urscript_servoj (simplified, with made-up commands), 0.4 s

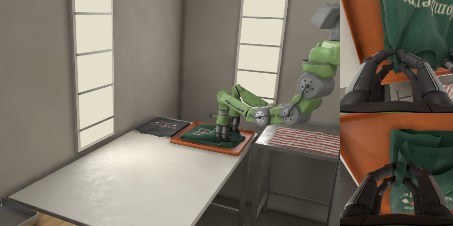R joints 15 11 34 65 128 137 27, 555 -327 60, 5 -2 -100, 8 100 -1, 0, tips 19 -3 147, 18 13 147, -18 10 148, -18 -6 148. L joints -31 28 32 42 151 114 -96, 566 -133 73, 4 -20 -98, -1 -98 20, 0, tips 19 6 148, 18 -10 148, -18 -8 148, -18 8 148. Torso joints 711. Base. Camera 21 1792 779, 40 -87 -28, -90 -43 3
right: servoj([0.2623, 0.1989, 0.5956, 1.1356, 2.2264, 2.3990, 0.4798])
right: rq_move(255)
right: set_thumb([0.019, -0.003, 0.147])
right: set_index([0.018, 0.013, 0.147])
right: set_middle([-0.018, 0.010, 0.148])
right: set_ring([-0.018, -0.006, 0.148])
left: servoj([-0.5341, 0.4860, 0.5546, 0.7329, 2.6352, 1.9928, -1.6783])
left: rq_move(255)
left: set_thumb([0.019, 0.006, 0.148])
left: set_index([0.018, -0.010, 0.148])
left: set_middle([-0.018, -0.008, 0.148])
left: set_ring([-0.018, 0.008, 0.148])
set_torso([0.711])
set_base([0.000, 0.000, 0.0000])

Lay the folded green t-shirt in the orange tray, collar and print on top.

right: servoj([0.2905, 0.1649, 0.6909, 1.1100, 2.1609, 2.5350, 0.3634])
right: set_thumb([0.019, 0.032, 0.122])
right: set_index([0.018, -0.035, 0.112])
right: set_middle([-0.018, -0.037, 0.110])
right: set_ring([-0.018, 0.041, 0.108])
left: servoj([-0.5122, 0.4114, 0.6319, 0.7876, 2.6396, 2.0818, -1.7264])
left: set_thumb([0.019, -0.030, 0.122])
left: set_index([0.018, 0.039, 0.108])
left: set_middle([-0.018, 0.040, 0.108])
left: set_ring([-0.018, -0.040, 0.108])
